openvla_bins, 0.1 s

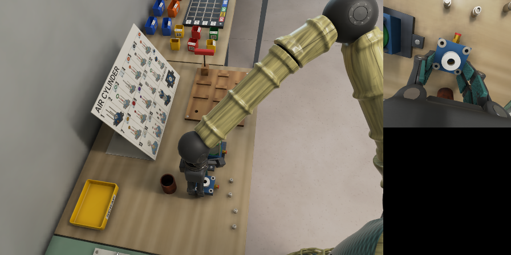R 22 182 958, 7 56 83, -19 82 -54, 60. Base. Camera 921, -7 -56 -83

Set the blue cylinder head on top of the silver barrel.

128 128 128 128 128 128 114 128 128 128
